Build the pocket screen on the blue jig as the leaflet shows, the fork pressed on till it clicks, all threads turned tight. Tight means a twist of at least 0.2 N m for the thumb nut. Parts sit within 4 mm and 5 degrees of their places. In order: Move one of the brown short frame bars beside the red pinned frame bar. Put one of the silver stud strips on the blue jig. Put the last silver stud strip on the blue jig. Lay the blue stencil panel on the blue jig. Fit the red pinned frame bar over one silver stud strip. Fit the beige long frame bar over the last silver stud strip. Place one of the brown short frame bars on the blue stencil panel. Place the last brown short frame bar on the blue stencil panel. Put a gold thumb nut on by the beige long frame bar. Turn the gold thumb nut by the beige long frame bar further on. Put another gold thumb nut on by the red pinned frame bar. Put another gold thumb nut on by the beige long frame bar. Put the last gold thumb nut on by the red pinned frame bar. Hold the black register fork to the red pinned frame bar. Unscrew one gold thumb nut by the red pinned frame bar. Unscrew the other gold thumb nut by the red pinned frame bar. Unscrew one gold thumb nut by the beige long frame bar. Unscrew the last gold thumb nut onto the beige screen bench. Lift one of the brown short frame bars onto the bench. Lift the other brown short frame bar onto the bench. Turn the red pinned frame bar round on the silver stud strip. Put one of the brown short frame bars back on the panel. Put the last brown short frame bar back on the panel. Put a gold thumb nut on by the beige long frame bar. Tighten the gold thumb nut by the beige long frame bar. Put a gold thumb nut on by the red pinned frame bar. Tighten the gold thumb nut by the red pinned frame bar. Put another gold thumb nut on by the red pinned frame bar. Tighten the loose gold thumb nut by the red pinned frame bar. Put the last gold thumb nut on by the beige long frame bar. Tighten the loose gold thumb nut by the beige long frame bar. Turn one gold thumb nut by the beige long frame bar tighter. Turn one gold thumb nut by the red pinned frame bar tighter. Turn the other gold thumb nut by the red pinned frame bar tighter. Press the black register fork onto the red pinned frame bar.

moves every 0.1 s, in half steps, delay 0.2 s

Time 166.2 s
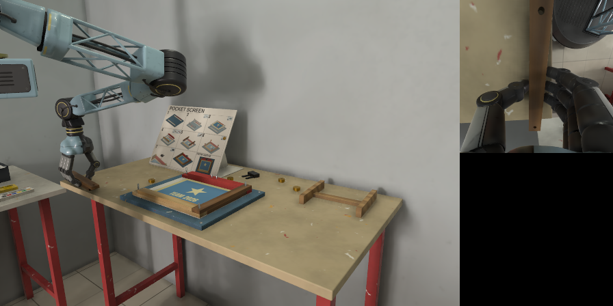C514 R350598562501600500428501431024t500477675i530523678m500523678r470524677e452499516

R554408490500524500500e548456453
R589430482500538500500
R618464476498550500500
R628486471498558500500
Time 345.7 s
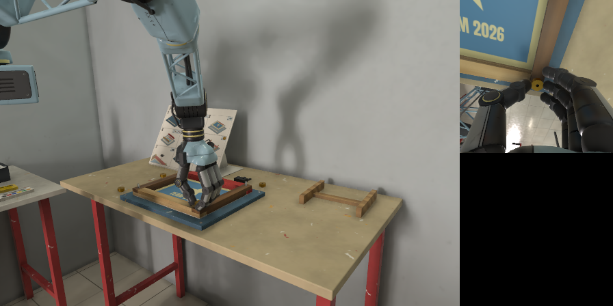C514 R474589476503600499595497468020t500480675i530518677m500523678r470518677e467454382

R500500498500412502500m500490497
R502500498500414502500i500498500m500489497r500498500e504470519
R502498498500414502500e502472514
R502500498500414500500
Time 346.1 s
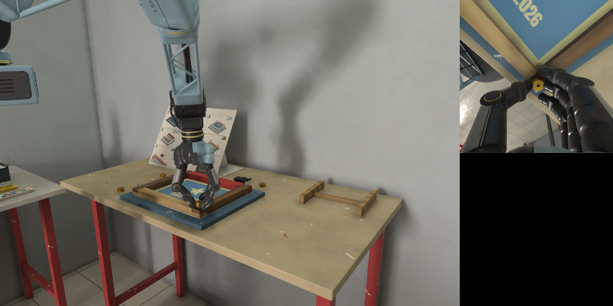C514 R474589476503600501598497522019t500482675i530514676m500524679r470515676e468449385

R502500498500414500500t500508497e504472521
R502500500500414500500t500507498r500501500
R502500500500416502500t500506498i500501500m500489497e502476514
R502500500500416502500t500505498m500490497
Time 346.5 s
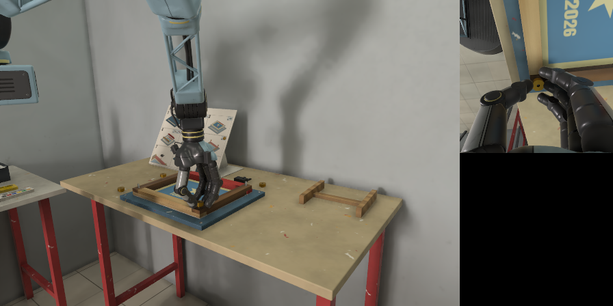C514 R474589476502600502568497574019t500482675i530513676m500524679r470514676e469443388

R502500498500426500500i500502501r500501501
R500498500500456500500t500505499e501488508
Rt500505498
R500500500
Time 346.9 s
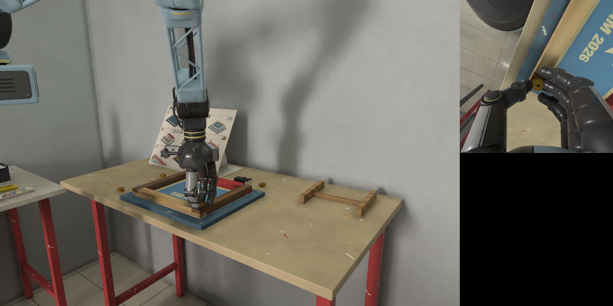C514 R475589476501600503518497598019t500481675i530515677m500524679r470515677e469437393

R500500500500500500500t500505499m500491498
Rt500504499m500492498r500501500
hold
Rt500502499m500497499
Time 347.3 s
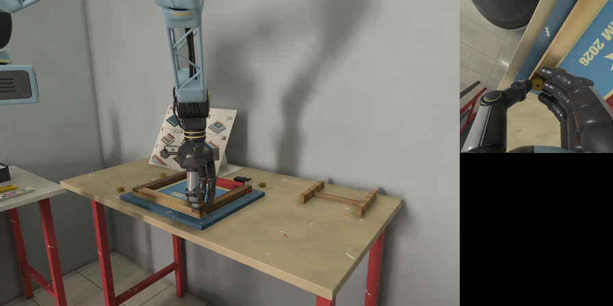C514 R475589476500600503517497598020t500481676i530515677m500523679r470515677e469438392

Rt500501500m500500499r500499500
R500500500m500499500r500499500
Rm500499500
Rt500501499
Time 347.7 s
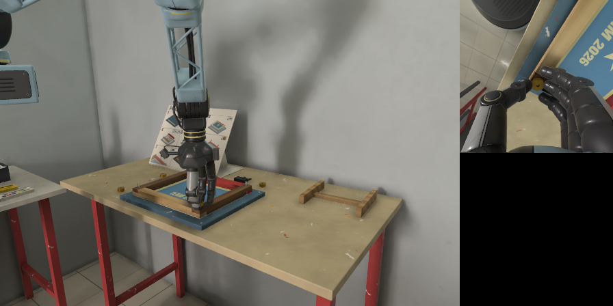C514 R475589476500600503517497598021t500480676i530515677m500525679r470516677e469438392

hold
hold
hold
R500498500t500502499m500498499
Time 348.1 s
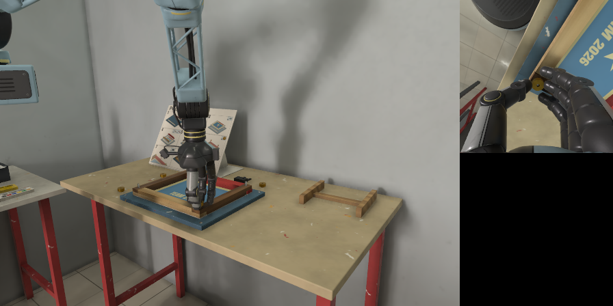C514 R475589476500600503517497598022t500480676i530515677m500525679r470515677e469438392

R500496500m500497499
R500494500
hold
R500496500m500496499
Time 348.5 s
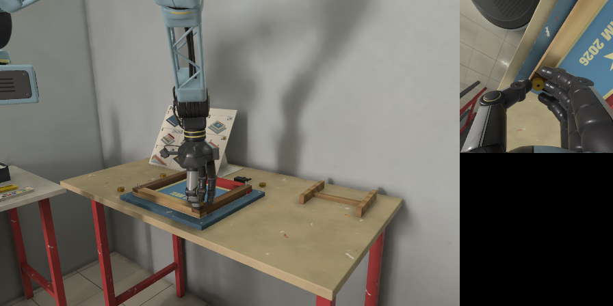C514 R475589476500600503517497598021t500480675i530515677m500525679r470515677e469438392

Rt500502500
hold
Rm500496499
Rt500503499
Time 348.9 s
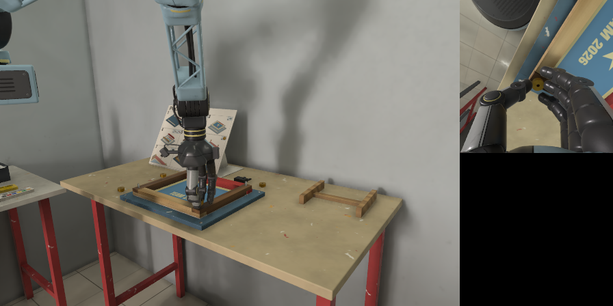C514 R475588476500600503517497598021t500480675i530515677m500525679r470515677e469437392

hold
Rm500495499
R500496500
R500486500t500503499
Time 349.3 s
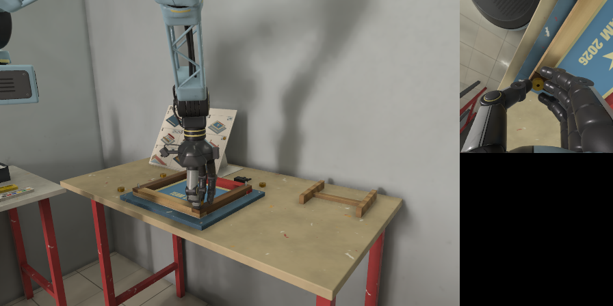C514 R475588476500600503517497598021t500480676i530515677m500524679r470515677e469437392

R500478500
R498476500
R498484500
R500492500
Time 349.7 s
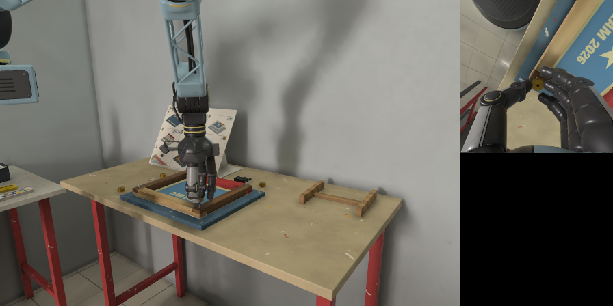C514 R475585476501600503517497598021t500480676i530515677m500524679r470515677e468435392

Rt500504499m500494498
hold
hold
R504492486500508500500
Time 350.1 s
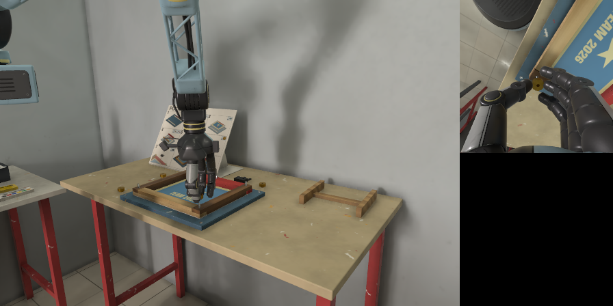C514 R475584476500600503517497598020t500481676i530515677m500524679r470515677e468433392

R510484469500520500500e481488470
R518486446500538500500e472488450
R524494432500554500500t500504498e468494444
R538500432500566500500e472498450
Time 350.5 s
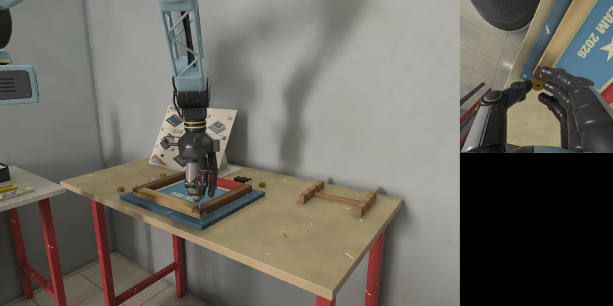C514 R476582472501600503526497596020t500481676i530515677m500524679r470515677e466431390

R549500441500570500500m500494498e477502457
R567500460500572500500e489512475
R583506476500568498500e501520490
R584524490500546498500m500493498
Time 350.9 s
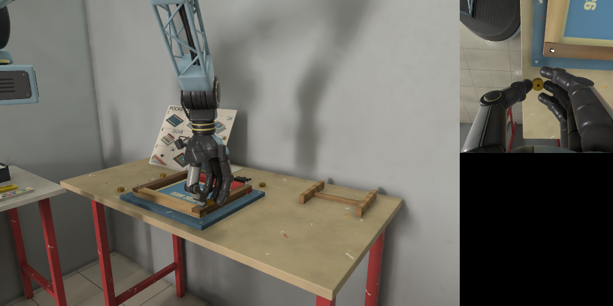C514 R486581458501600502571497570020t500481675i530515677m500524679r470515677e460431378

R569544496500520500500
R540558499500504500500
R518562500
R502556500
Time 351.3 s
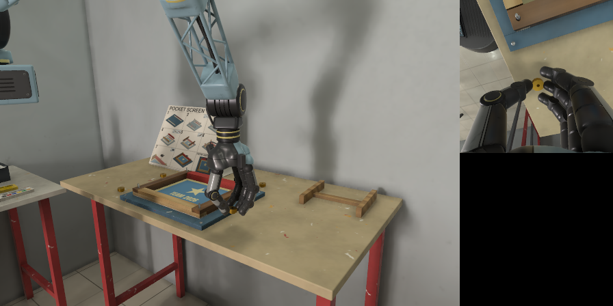C514 R500587457501600502585498553020t500481675i530515677m500524679r470515677e462437379

R498544500t500504499e510538503
R500524500
R498510500
hold
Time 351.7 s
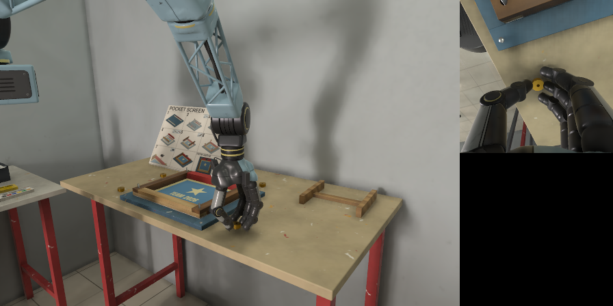C514 R501598457502600502584498554020t500481675i530515677m500524679r470515677e466447381

Rm500492498
hold
R500500500
R500504500
R500506502
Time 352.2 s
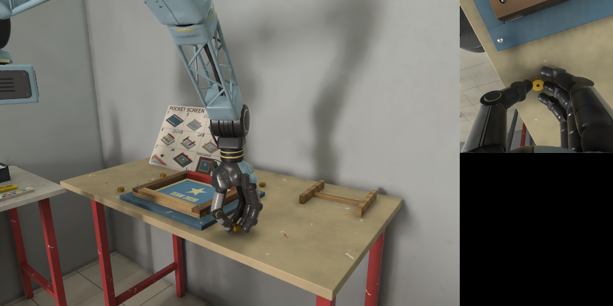C514 R501598457502600502584497554020t500481675i530515677m500524679r470515677e466447381

R500508502
R500506500
R500506500t500505498
R500506500
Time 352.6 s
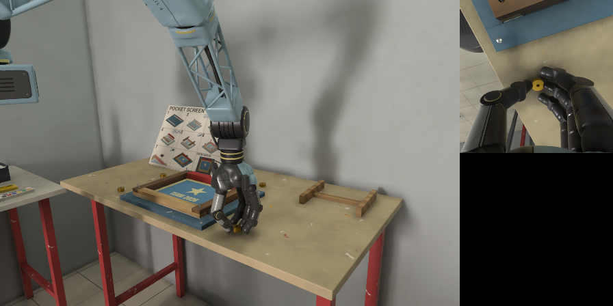C514 R501600457502600502584497554020t500481675i530515677m500524679r470515677e466448381

R500508500
R500500500
hold
hold
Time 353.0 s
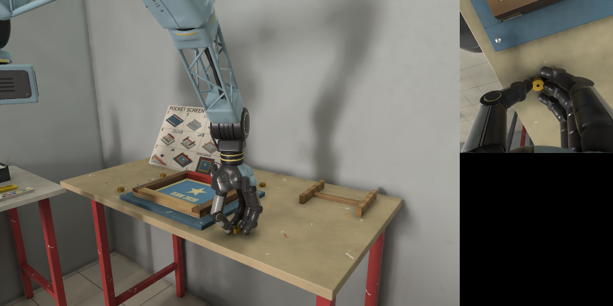C514 R501600457502600502584497554020t500481675i530515677m500524679r470515677e466449381

hold
hold
Rt500505499
Rt500502499i500503500m500495498r500503500
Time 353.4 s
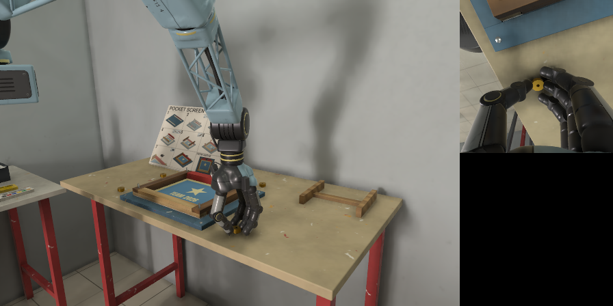C514 R501600457502600502584497554020t500481675i530515677m500524679r470515677e466449381

Rt500497499i500507500m500500498r500508500
Rt500492500i500511501m500503498r500511501
Rt500491500i500510501m500503498
Rt500491500m500504499r500506501
Rt500492500m500504500
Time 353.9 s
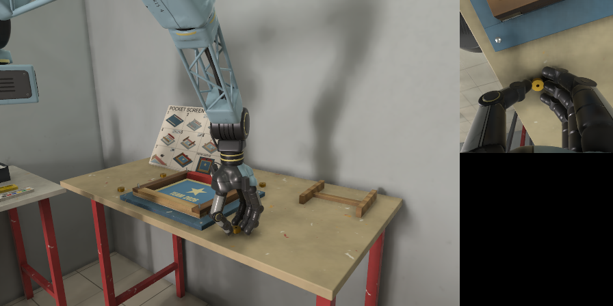C514 R501600457502600502584497554023t500478675i530521677m500524678r470521677e466449381

Rm500502501
Rt500499501m500500501
Rm500499501
hold
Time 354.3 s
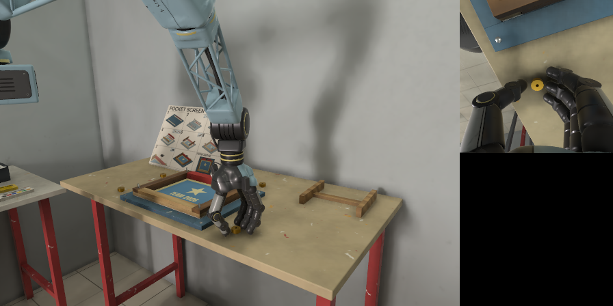C514 R501600457502600502584497554037t500469675i530527678m500529678r470527678e466449381

Rt500501501
R500500500t500499500i500503500m500501500r500502500
R500486502t500497500i500505500m500504500r500505500
R500466502500502498500t500496500
R499436512500508498500t500497500r500503500
R495418524500518496500e486438500
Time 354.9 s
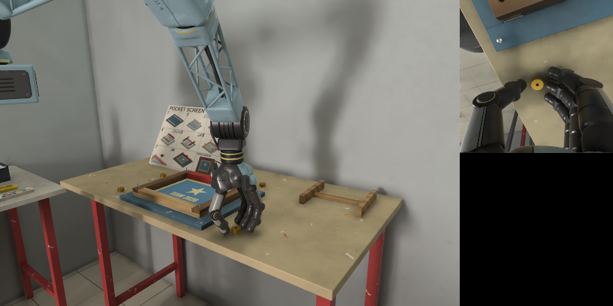C514 R501599457502600502584497554039t500468676i530530678m500530678r470530678e466448381

R491428539503530492500e490452503
R488452549505540489500e496482502
R487472557506548487500e505500509
R487484561508552487500e511512513
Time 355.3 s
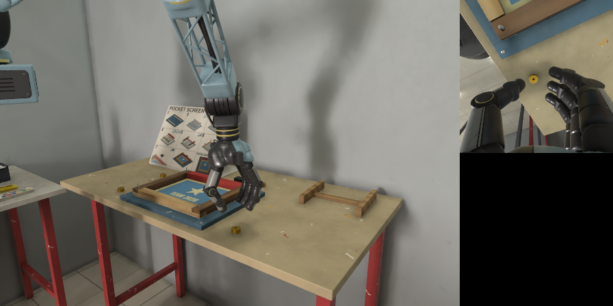C514 R500584462507600503591493540043t500466676i530532678m500532678r470531678e464437381

R486494565511556489500e516524518
R484500569513560495500e520536520
R486500571512564501500e523542527
R487500575507564511500e528544537
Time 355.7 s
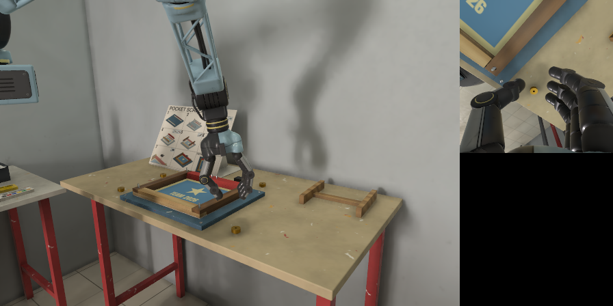C514 R497581475516599504599484503043t500466676i530532678m500532678r470531678e465439384

R489500577504564519500
R487508577499560522500
R487516573497554522500
R491526555496538514500
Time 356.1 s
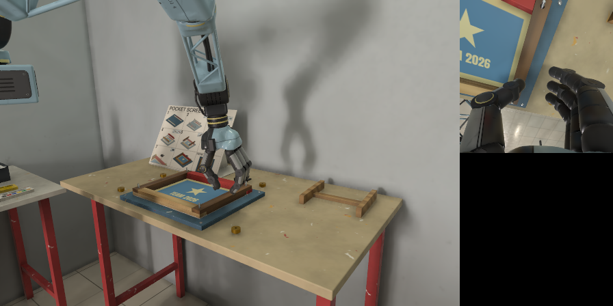C514 R495581490509600503591493459043t500466676i530532678m500532678r470531678e471447391

R495534528497522506500
R497526508500508502500e505526507
R500510500
R500502500
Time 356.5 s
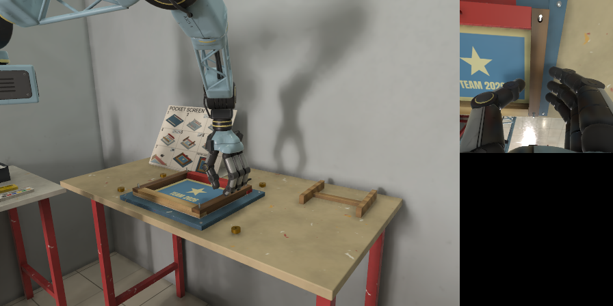C514 R493587499500600499578499438043t500466676i530532678m500532678r470531678e476455403

hold
hold
hold
R500504500
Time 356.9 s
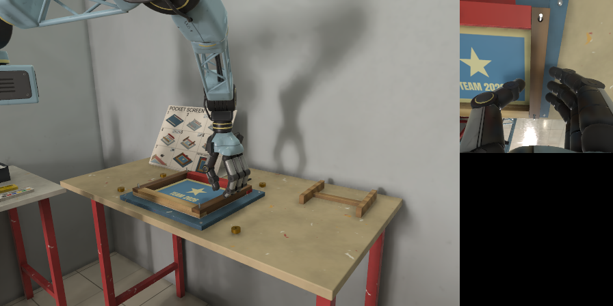C514 R493588499500600500579500438043t500466676i530532678m500532678r470531678e476457403

R500510500
R500514500
R500512500
R500512500
R500512500
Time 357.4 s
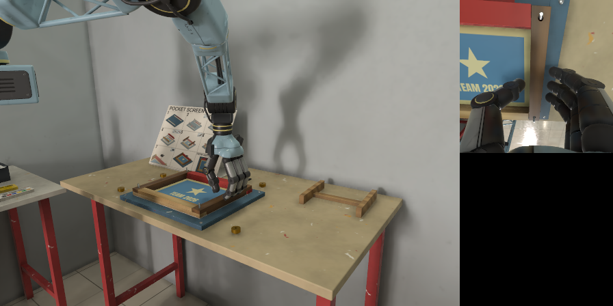C514 R493590499500600500579500438043t500466676i530532678m500532678r470531678e477458403

R500512500
R498512500
R498512500
R498512500
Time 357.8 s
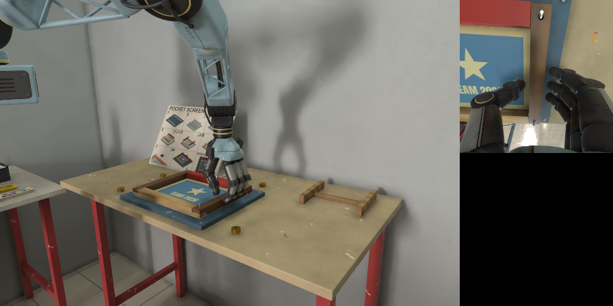C514 R493592499500600500579500438043t500466676i530532678m500532678r470531678e477459404

R500512500
R500512500
hold
hold
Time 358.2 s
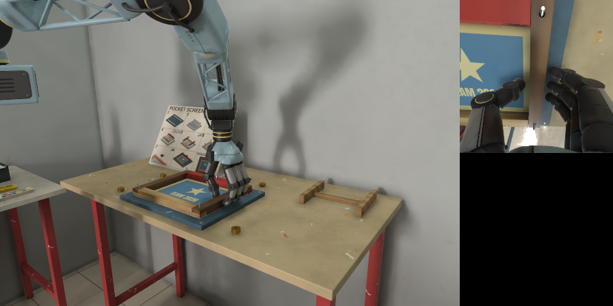C514 R493595499500600500579500438043t500466676i530532678m500532678r470531678e477461404

hold
Rt500503500i500498500m500498500r500497500
Rt500507500i500494500m500494500r500493500
Rt500510500i500491500m500491500r500490500
Rt500511500i500489500m500489500r500489500
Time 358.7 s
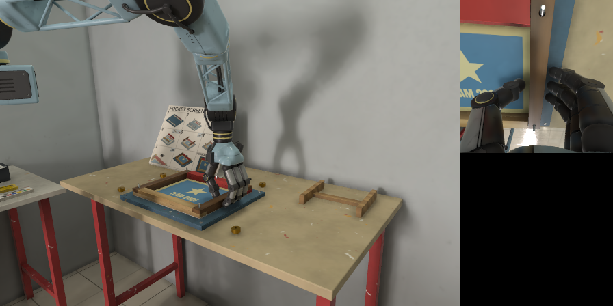C514 R493595499500600500579500438041t500467676i530531678m500531678r470530678e477461404

Rt500502500i500499500m500499500r500499500
Rt500509497i500496499m500496499r500495498
R498502500t500521491i500491496m500491496r500490495
Rt500529486i500485495m500485495r500484494
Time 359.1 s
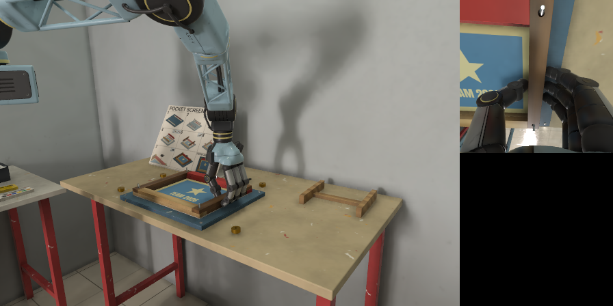C514 R493595499500600500579500438028t500473677i530525678m500524678r470524679e477461404

Rm500486495
Rt500528488i500484495m500485495r500483495
hold
Rt500527488m500484495r500483494
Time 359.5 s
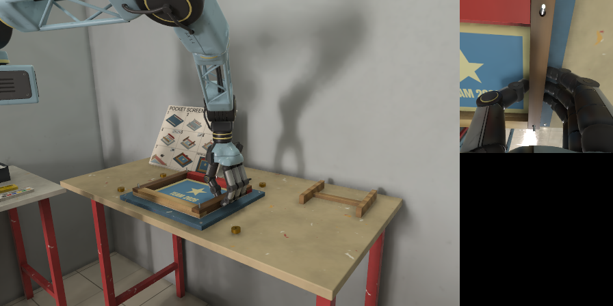C514 R493596499500600500579500438024t500476675i530524678m500523678r470523678e477461404

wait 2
R500492500
R500484500
R500474500
R500468500e497484494
R500466500e495480489
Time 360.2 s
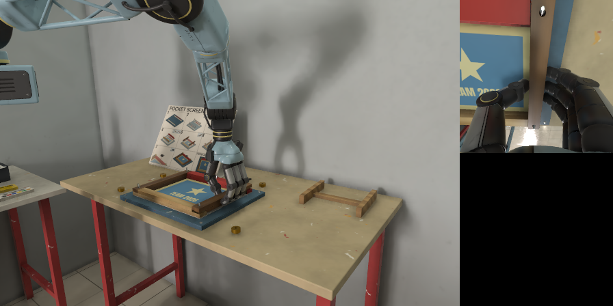C514 R493594499500600500579500438024t500476675i530524678m500523678r470523678e477460404

R500466500e495480489
R500476500
hold
hold
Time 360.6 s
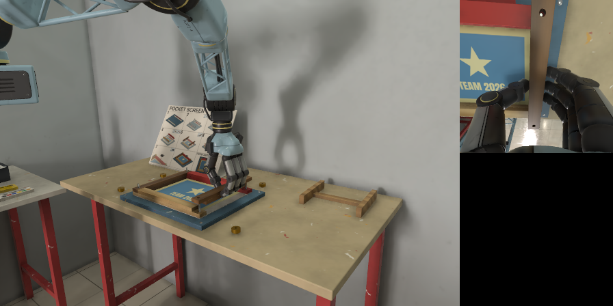C514 R493587499500600500579500438024t500476675i530524678m500523678r470523678e476456403

R502482500
R507462495
R529450475
R554454452e482472462
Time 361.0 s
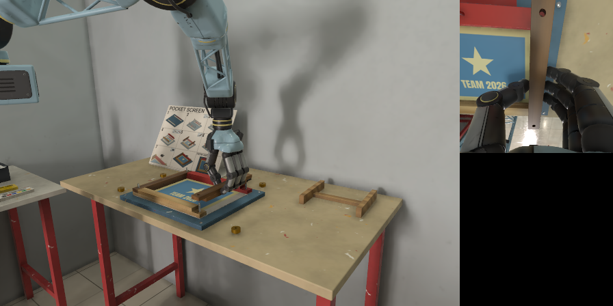C514 R493583499500600500579500438024t500476675i530524678m500523678r470523678e476453402

R578472433e480486451
R587488424e481500454
R594500418e483510456
R594500418e485514460
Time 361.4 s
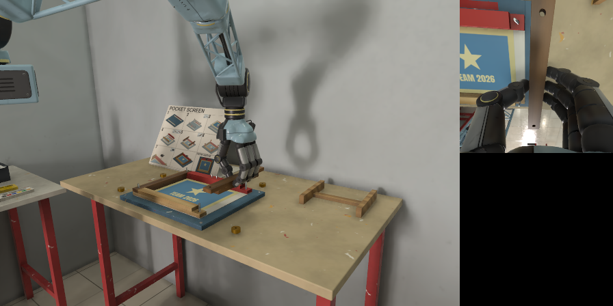C514 R505577489500600500579500438024t500476675i530524678m500523678r470523678e473449395

R594500418e488516468
R592502422e489518473
R583514429
R567532441
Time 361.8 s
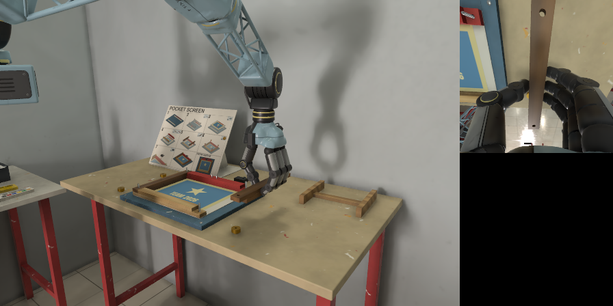C514 R524577473499600500579500438024t500476675i530524678m500523678r470523678e470452387

R545550461
R524560481
R509562495498500498500
R502558500
